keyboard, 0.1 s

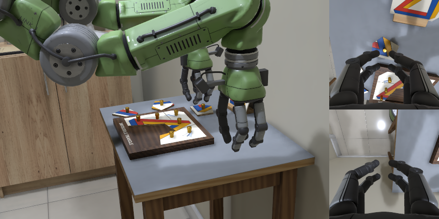R 127 357 716, 0 100 0, -30 0 95, 20, tips 19 -18 147, 18 18 146, -18 17 146, -18 -17 146. L 72 414 1120, 0 100 0, 47 0 -88, 20, tips 18 18 147, 18 -18 146, -18 -17 146, -18 18 146. Base. Camera 462, -2 37 93, 100 6 0

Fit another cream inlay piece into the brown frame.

R> x1 L> f5 s1
